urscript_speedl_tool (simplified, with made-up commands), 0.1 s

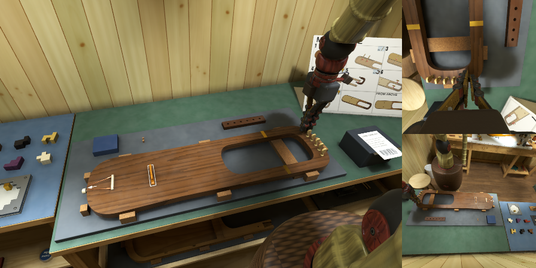R 359 531 619, 0 100 0, -25 0 97, 4. Camera 622, 0 68 73, 100 0 0

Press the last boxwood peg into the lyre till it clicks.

speedl(in_tool([0.012, -0.004, 0.038, 0.00, 0.00, 0.00]), a=5)
rq_move(255)
